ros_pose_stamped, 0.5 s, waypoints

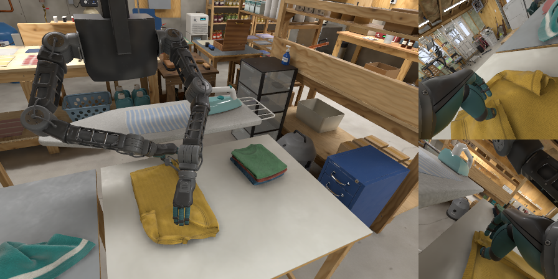R 436 105 27, 3 36 -93, 7 93 36, 29, tips 15 25 124, 21 69 126, 4 69 125, -12 69 122. L 734 14 32, 15 -9 -98, -85 50 -17, 29, tips 15 -25 124, 21 -69 125, 4 -69 125, -12 -69 122. Base. Camera 1238 -170 740, -72 40 -57, 45 89 5
right_pose: {position: {x: 0.4361, y: 0.1052, z: 0.0273}, orientation: {x: 0.038, y: 0.982, z: 0.185, w: 0.008}}
right_gripper: {position: 0.0293}
right_thumb: {thumb_x: 0.0152, thumb_y: 0.0246, thumb_z: 0.1241}
right_index: {index_x: 0.0214, index_y: 0.0689, index_z: 0.1256}
right_middle: {middle_x: 0.0041, middle_y: 0.0689, middle_z: 0.1251}
right_ring: {ring_x: -0.0122, ring_y: 0.0692, ring_z: 0.1217}
left_pose: {position: {x: 0.7338, y: 0.0141, z: 0.0321}, orientation: {x: -0.495, y: 0.864, z: -0.077, w: 0.042}}
left_gripper: {position: 0.0293}
left_thumb: {thumb_x: 0.0154, thumb_y: -0.0246, thumb_z: 0.1243}
left_index: {index_x: 0.0212, index_y: -0.0686, index_z: 0.1254}
left_middle: {middle_x: 0.0039, middle_y: -0.0691, middle_z: 0.1249}
left_ring: {ring_x: -0.0123, ring_y: -0.0690, ring_z: 0.1219}
base: {forward: 0.0000, left: 0.0000, turn_left: 0.000}

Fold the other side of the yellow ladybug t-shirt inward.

right_pose: {position: {x: 0.4340, y: 0.0352, z: 0.1044}, orientation: {x: 0.041, y: 0.998, z: 0.055, w: 0.002}}
right_gripper: {position: 0.0297}
right_thumb: {thumb_x: 0.0149, thumb_y: 0.0242, thumb_z: 0.1241}
right_index: {index_x: 0.0214, index_y: 0.0688, index_z: 0.1256}
right_middle: {middle_x: 0.0041, middle_y: 0.0695, middle_z: 0.1256}
right_ring: {ring_x: -0.0122, ring_y: 0.0693, ring_z: 0.1217}
left_pose: {position: {x: 0.7036, y: -0.0195, z: 0.1079}, orientation: {x: -0.348, y: 0.936, z: -0.055, w: 0.022}}
left_gripper: {position: 0.0295}
left_thumb: {thumb_x: 0.0151, thumb_y: -0.0239, thumb_z: 0.1238}
left_index: {index_x: 0.0214, index_y: -0.0690, index_z: 0.1255}
left_middle: {middle_x: 0.0039, middle_y: -0.0690, middle_z: 0.1249}
left_ring: {ring_x: -0.0123, ring_y: -0.0688, ring_z: 0.1218}
